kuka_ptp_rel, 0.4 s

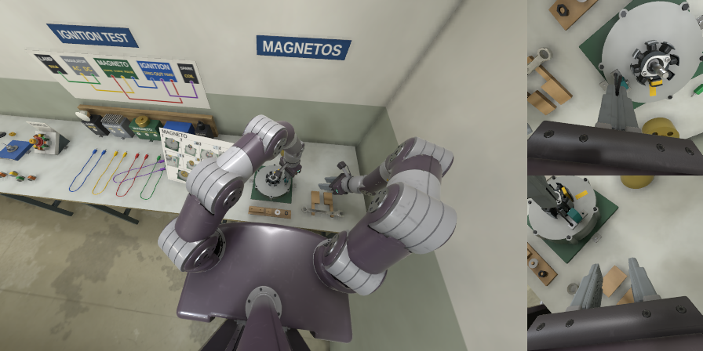R joints 30 27 60 81 84 38 20, 428 -242 934, 39 48 -79, 76 -64 -1, 40. L joints -33 48 28 70 2 34 -15, 447 -64 934, -1 -1 -100, 72 69 -1, 3. Torso joints 829. Base. Camera 8 5 1688, 49 6 -87, 11 -99 0

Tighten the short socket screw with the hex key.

L: PTP_REL {A1 -0.21, A2 -0.51, A3 0.55, A4 0.27, A5 -0.15, A6 -0.49, A7 -47.57}
L: GRIP(0.0)
